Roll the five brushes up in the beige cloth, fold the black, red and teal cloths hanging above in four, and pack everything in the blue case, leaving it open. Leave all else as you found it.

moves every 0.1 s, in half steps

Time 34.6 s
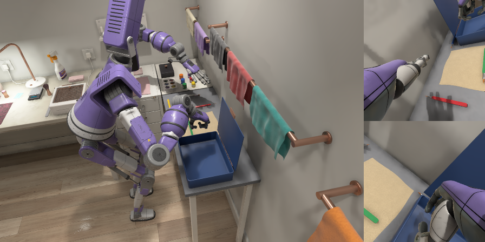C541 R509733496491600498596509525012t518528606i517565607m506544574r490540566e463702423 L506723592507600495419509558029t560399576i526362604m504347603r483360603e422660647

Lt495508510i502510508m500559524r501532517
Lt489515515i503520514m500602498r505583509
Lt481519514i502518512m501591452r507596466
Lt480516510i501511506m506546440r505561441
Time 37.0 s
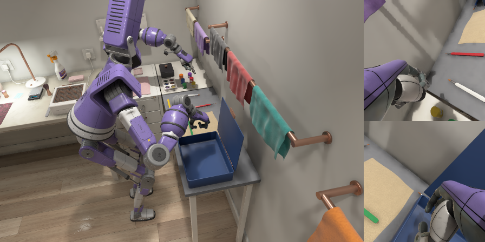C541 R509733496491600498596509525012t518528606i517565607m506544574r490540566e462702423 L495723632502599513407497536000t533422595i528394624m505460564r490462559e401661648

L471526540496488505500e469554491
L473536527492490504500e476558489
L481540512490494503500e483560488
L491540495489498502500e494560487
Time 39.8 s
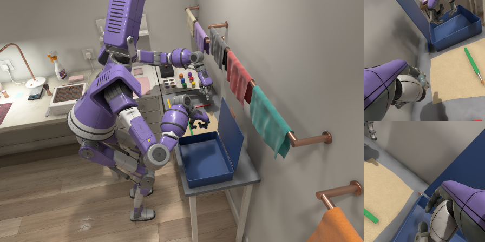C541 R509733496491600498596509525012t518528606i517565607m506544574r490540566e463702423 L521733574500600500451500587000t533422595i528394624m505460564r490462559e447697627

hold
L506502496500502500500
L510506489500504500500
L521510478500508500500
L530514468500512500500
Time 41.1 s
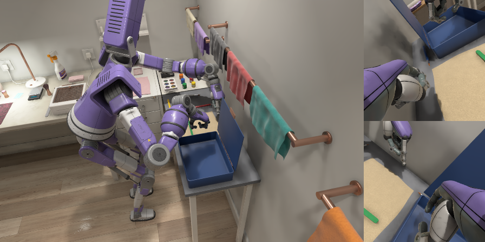C541 R509733496491600498596509525012t518528606i517565607m506544574r490540566e463702423 L537742550499600500466500594000t533422595i528394624m505460564r490462559e466700604

L513522439
L513522439
L512520443
L510516448
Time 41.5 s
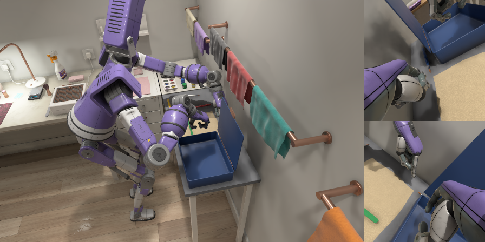C541 R509733496491600498596509525012t518528606i517565607m506544574r490540566e463702423 L540747537500600500467500594000t533422595i528394624m505460564r490462559e470701595

L508514454
L507514458
L506514460
L508512460
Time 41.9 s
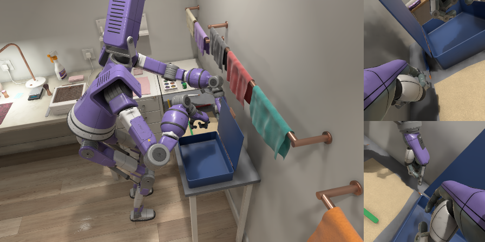C541 R509733496491600498596509525012t518528606i517565607m506544574r490540566e463702423 L541750528500600500467500594000t533422595i528394624m505460564r490462559e472702587

L508512460
L507512462
L507512462
L507510464
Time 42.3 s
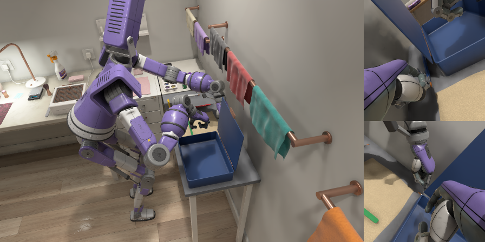C541 R509733496491600498596509525012t518528606i517565607m506544574r490540566e463702423 L543752521500600500467500594000t533422595i528394624m505460564r490462559e474701580

L506510466
L504508472
L503506480
L502504488
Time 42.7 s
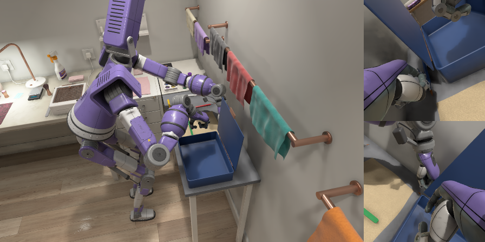C541 R509733496491600498596509525012t518528606i517565607m506544574r490540566e463702423 L544754515500600500466500594000t533422595i528394624m505460564r490462559e475700574

hold
hold
hold
L500502500
L499504497
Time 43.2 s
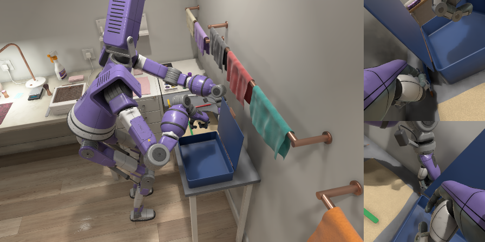C541 R509733496491600498596509525012t518528606i517565607m506544574r490540566e463702423 L544754514500600500467500594000t533422595i528394624m505460564r490462559e475700574

L500508494
L502512490
L502512490e505492491
L502510490e506490496
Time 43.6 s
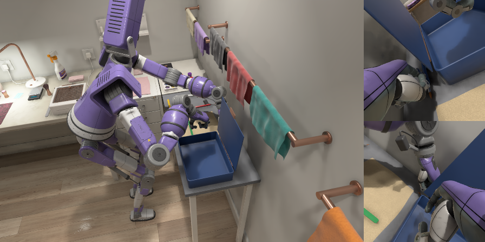C541 R509733496491600498596509525012t518528606i517565607m506544574r490540566e463702423 L544756512500600500467500594000t533422595i528394624m505460564r490462559e475700572

L500508494e507492498
L500506494e503494497
hold
Li501497498
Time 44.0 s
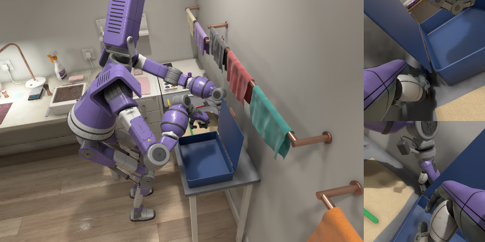C541 R509733496491600498596509525012t518528606i517565607m506544574r490540566e463702423 L544758511500600500467500594000t533422595i528394624m505460564r490462559e476698571

L500502500i501496498
hold
Li500496498
Li500496497
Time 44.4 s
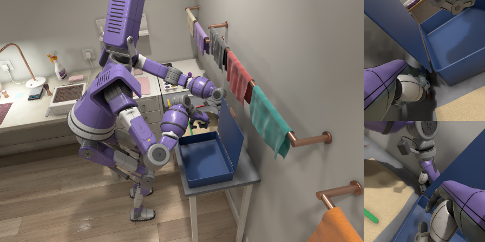C541 R509733496491600498596509525012t518528606i517565607m506544574r490540566e463702423 L544758511500600500467500594000t533422595i528394624m505460564r490462559e476698571

L500504500i500495497
Li501495496
hold
Li501496496
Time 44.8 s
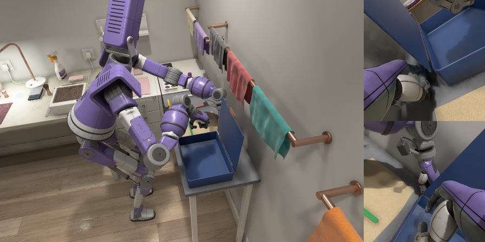C541 R509733496491600498596509525012t518528606i517565607m506544574r490540566e463702423 L544758511500600500466500594000t533422595i529391621m505460564r490462559e476698571

Li500498498
Li500501501
L500500500e504494506
L500502500e504492506
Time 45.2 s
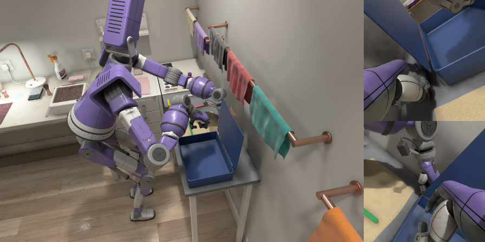C541 R509733496491600498596509525012t518528606i517565607m506544574r490540566e463702423 L544758511500600500467500594000t533422595i529389621m505460564r490462559e476698571

L499504502e503494503
Le502498501
hold
hold
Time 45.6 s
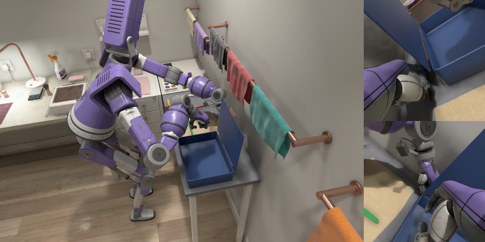C541 R509733496491600498596509525012t518528606i517565607m506544574r490540566e463702423 L544759511500600500467500594000t533422595i529389621m505460564r490462559e477697572

hold
L501502503
L501502504i499501501
L502500507
L503500510i499502501
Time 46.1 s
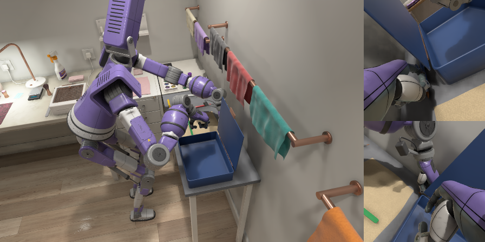C541 R509733496491600498596509525012t518528606i517565607m506544574r490540566e463702423 L544759512500600500467500594000t533422595i529389621m505460564r490462559e477697572

L504500512
L503502514
L502502513
L502502513i500502500
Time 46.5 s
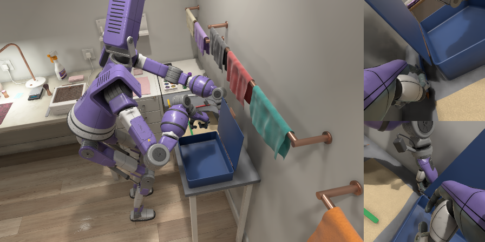C541 R509733496491600498596509525012t518528606i517565607m506544574r490540566e463702423 L545759514500600500467500594000t533422595i528389621m505460564r490462559e477697574

L502502511
L504500512
L503500510i500502501
Li500502501
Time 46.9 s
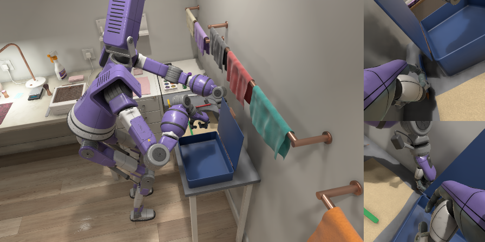C541 R509733496491600498596509525012t518528606i517565607m506544574r490540566e463702423 L545759517500600500467500594000t533422595i529390621m505460564r490462559e477697575

hold
hold
L501502504
L501502509
L501502515
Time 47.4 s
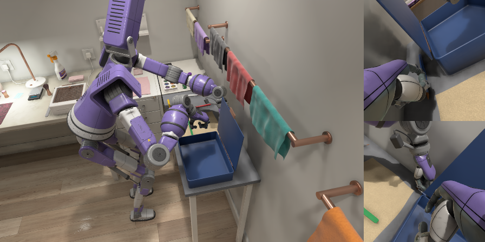C541 R509733496491600498596509525012t518528606i517565607m506544574r490540566e463702423 L546759518500600500467500594000t533422595i529390621m505460564r490462559e477697575

L499502521
L501500526
L501500528
L501500528
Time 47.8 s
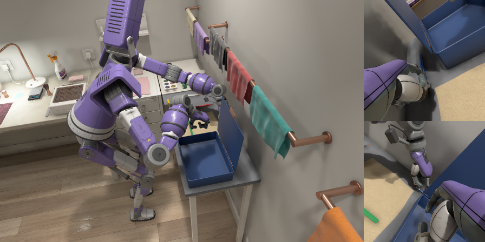C541 R509733496491600498596509525012t518528606i517565607m506544574r490540566e463702423 L546758522500600500467500594000t533422595i529391621m505460564r490462559e476698579

L501502528
L500502530
L497502531i500501501
L496502535
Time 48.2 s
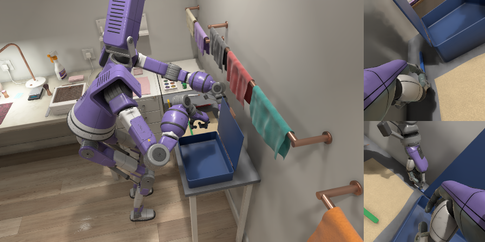C541 R509733496491600498596509525012t518528606i517565607m506544574r490540566e463702423 L546759528500600500467500594000t533422595i529390621m505460564r490462559e475698583

L496502535i499501501
L496500535i499501500
L496498535i500499499
L495500537
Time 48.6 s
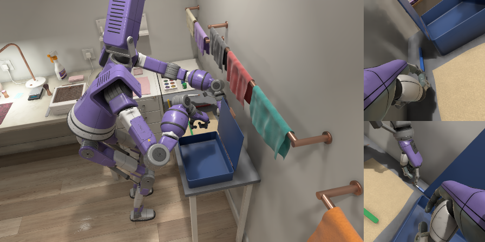C541 R509733496491600498596509525012t518528606i517565607m506544574r490540566e463702423 L545759535500600500467500594000t533422595i528391622m505460564r490462559e473699588

L495500537
L493500536
L493500536
L494500534
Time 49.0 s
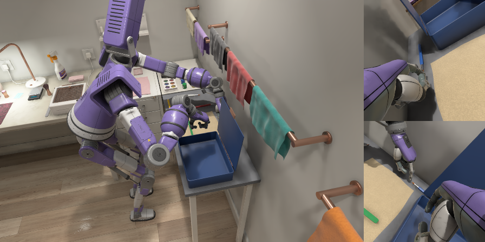C541 R509733496491600498596509525012t518528606i517565607m506544574r490540566e463702423 L543759543500600500467500594000t533422595i529390621m505460564r490462559e471700594

L496500535
L495500537e493494525
L495500537
L496500535
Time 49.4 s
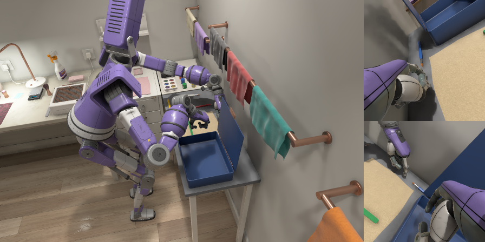C541 R509733496491600498596509525012t518528606i517565607m506544574r490540566e463702423 L543759550500600500467500594000t533422595i529390621m505460564r490462559e469699598

L495502532
L496500524
L498500516
hold
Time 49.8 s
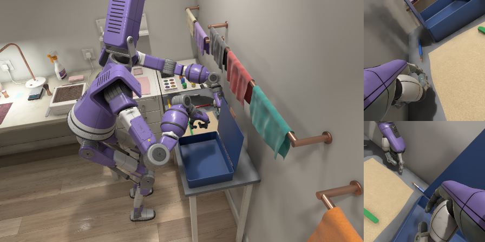C541 R509733496491600498596509525012t518528606i517565607m506544574r490540566e463702423 L542759555500600500466500594000t533422595i529390621m505460564r490462559e468699601

L499500502
hold
hold
L500498500
L500494500
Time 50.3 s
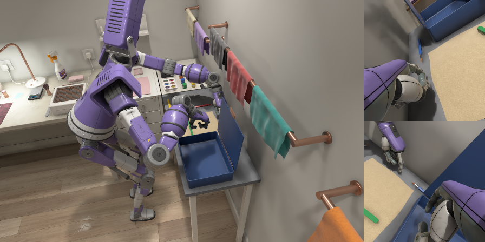C541 R509733496491600498596509525012t518528606i517565607m506544574r490540566e463702423 L542759556500600500467500594000t533422595i529390621m505460564r490462559e468699601

L499486502
L497480503
L493476508
L487472512
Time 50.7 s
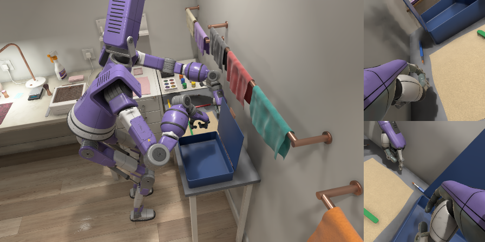C541 R509733496491600498596509525012t518528606i517565607m506544574r490540566e463702423 L541755556500600500467500594000t533422595i529390621m505460564r490462559e467698604

L479468522
L470466532
L464466540
L458466545499502502500
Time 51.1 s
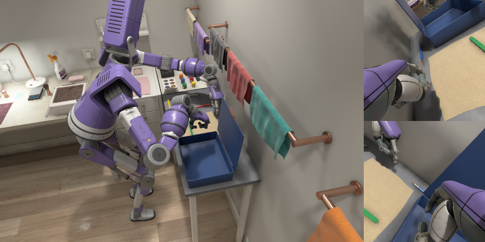C541 R509733496491600498596509525012t518528606i517565607m506544574r490540566e463702423 L536748562501600500466500594000t533422595i529390621m505460564r490462559e462697613

L456474546499504502500
L454484545499506502500
L451494548500510500500e460490547
L451502546500512500500
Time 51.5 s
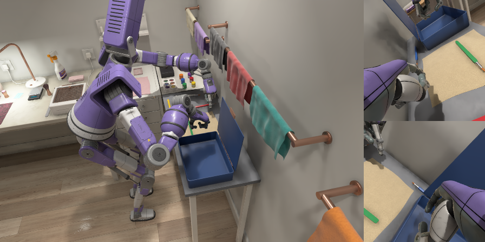C541 R509733496491600498596509525012t518528606i517565607m506544574r490540566e463702423 L526744572501600500470500596000t533422595i529390621m505460564r490462559e454696622

L452506544499512502500
L460506534499510502500
L472506526500508500500
L481504517
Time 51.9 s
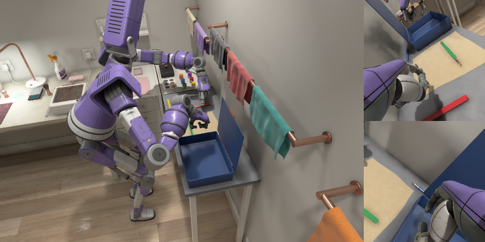C541 R509733496491600498596509525012t518528606i517565607m506544574r490540566e463702423 L518745579500600500477500597000t533422595i529390621m505460564r490462559e447695628

L493500508
hold
hold
L500502500
hold
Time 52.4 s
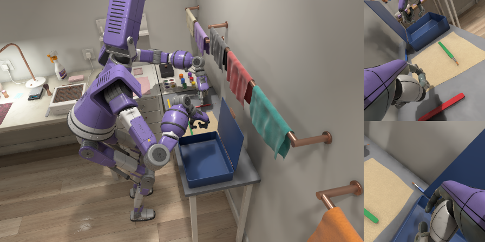C541 R509733496491600498596509525012t518528606i517565607m506544574r490540566e463702423 L517745580501600500478500598000t533422595i529390621m505460564r490462559e446695629

L505502493
L514500486
L525500473500496500500
L535500462500494500500
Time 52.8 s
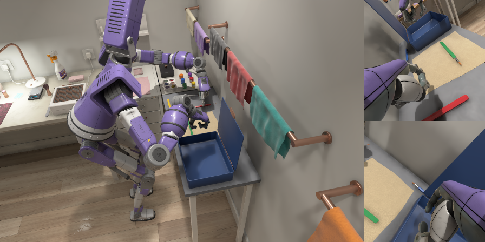C541 R509733496491600498596509525012t518528606i517565607m506544574r490540566e463702423 L519746577500600500477500597000t533422595i529390621m505460564r490462559e448695627

L545502450500494500500
L550502444500492500500
L553502441500492500500
L554504439500492500500
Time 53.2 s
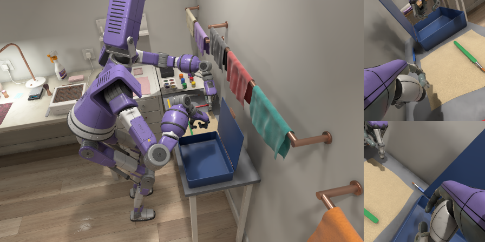C541 R509733496491600498596509525012t518528606i517565607m506544574r490540566e463702423 L529746567500600500472500596000t533422595i529390621m505460564r490462559e458697618

L552504438501492498500
L546506436501492498500
L538506437e537494450
L530510434500496500500
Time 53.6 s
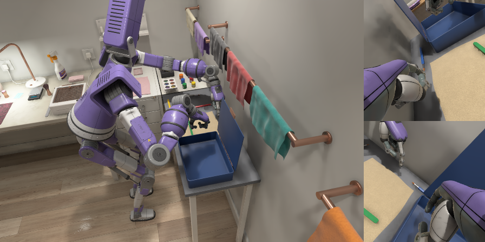C541 R509733496491600498596509525012t518528606i517565607m506544574r490540566e463702423 L539747554500600500468500595000t533422595i529390621m505460564r490462559e467697606

L525510437
L519514437
L516512438
L515514435
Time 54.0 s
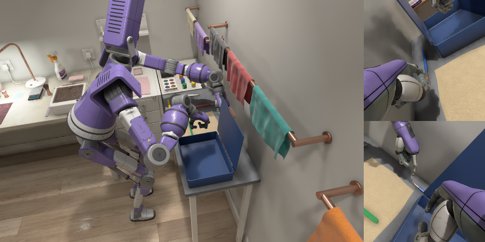C541 R509733496491600498596509525012t518528606i517565607m506544574r490540566e463702423 L543750541499600500467500594000t533422595i529390621m505460564r490462559e472697596

L515512435
L516514438
L514514443
L511514453
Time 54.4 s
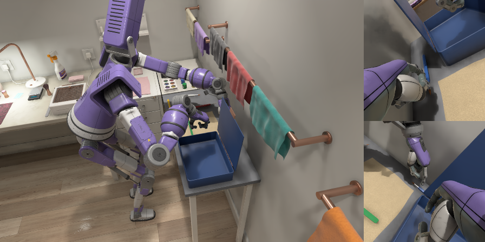C541 R509733496491600498596509525012t518528606i517565607m506544574r490540566e463702423 L546752529499600500467500594000t533422595i529390621m505460564r490462559e476696584

L508516467501500498500
L504518476
L503518486
L502516488
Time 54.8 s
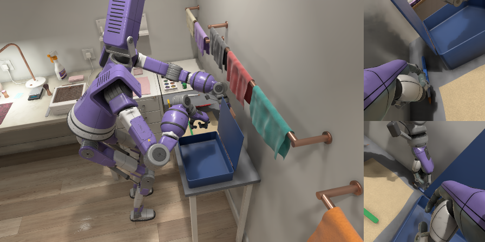C541 R509733496491600498596509525012t518528606i517565607m506544574r490540566e463702423 L547756522500600500467500594000t533422595i529390621m505460564r490462559e477696578

L501514492
L500512494
L501510496
L501506498
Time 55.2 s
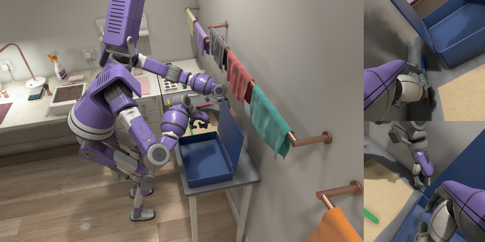C541 R509733496491600498596509525012t518528606i517565607m506544574r490540566e463702423 L547759521500600500467500594000t533422595i529390621m505460564r490462559e477697575

L501504498
hold
hold
hold
L499502504i500501501
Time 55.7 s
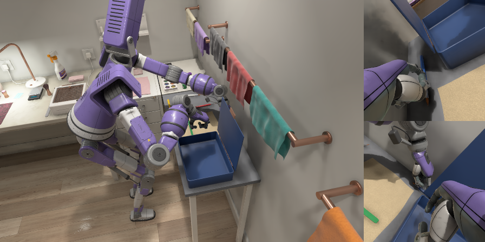C541 R509733496491600498596509525012t518528606i517565607m506544574r490540566e463702423 L547759521500600499467501594000t533422595i529390621m505460564r490462559e477697575

L499502508
L499502515
L498502518
L496502522i499503501
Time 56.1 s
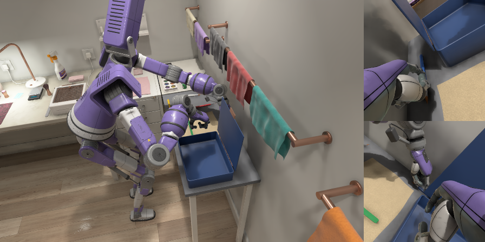C541 R509733496491600498596509525012t518528606i517565607m506544574r490540566e463702423 L547759523500600500467500594000t533422595i529388621m505460564r490462559e476697577

L496502522i499503501
L496502524i499503501
L496502524
L496502522
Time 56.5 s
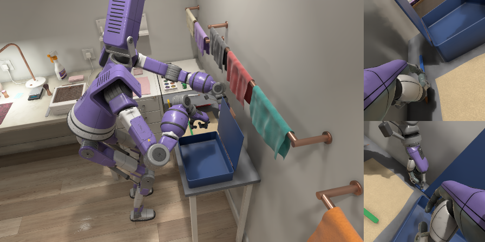C541 R509733496491600498596509525012t518528606i517565607m506544574r490540566e463702423 L546759528500600500467500594000t533422595i529389621m505460564r490462559e475699581

L498502523e499496521
L496500522
L496498522i500499499
L497500520
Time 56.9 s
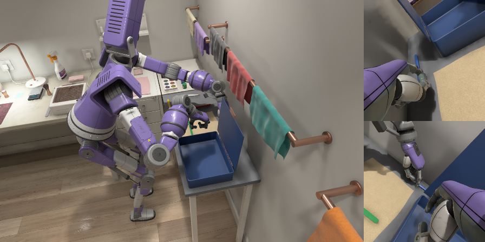C541 R509733496491600498596509525012t518528606i517565607m506544574r490540566e463702423 L545759532500600500467500594000t533422595i528391622m505460564r490462559e474698586

L497500520
L496500516
L498500510
hold
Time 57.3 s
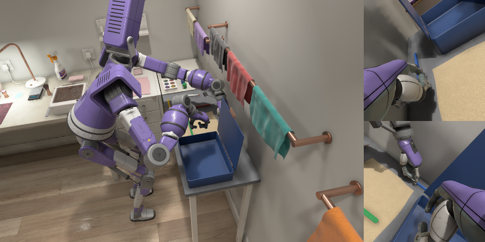C541 R509733496491600498596509525012t518528606i517565607m506544574r490540566e463702423 L545759536500600500467500594000t533422595i528390621m505460564r490462559e474699588

hold
hold
L500496500
L499492502
L497486503
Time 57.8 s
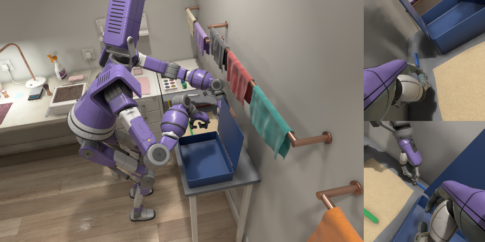C541 R509733496491600498596509525012t518528606i517565607m506544574r490540566e463702423 L545758536500600500467500594000t533422595i528390621m505460564r490462559e474699589

L496480505
L492476510
L489474517
L482476532
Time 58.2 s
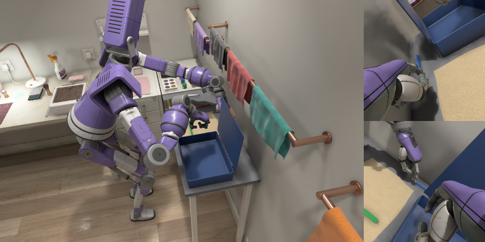C541 R509733496491600498596509525012t518528606i517565607m506544574r490540566e463702423 L544754538500600500467500594000t533422595i528390621m505460564r490462559e472698593

L477478545
L471482558
L469482563
L466482566
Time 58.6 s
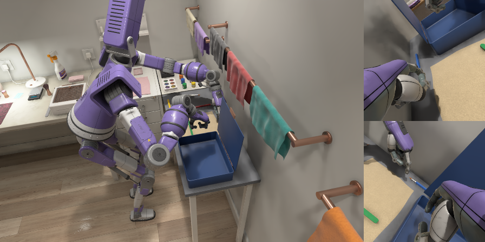C541 R509733496491600498596509525012t518528606i517565607m506544574r490540566e463702423 L538750549501600500466500594000t533422595i528390621m505460564r490462559e467698605

L466482564
L466486564499502502500
L465490562499504502500e465490549
L462498559499506502500e464490547
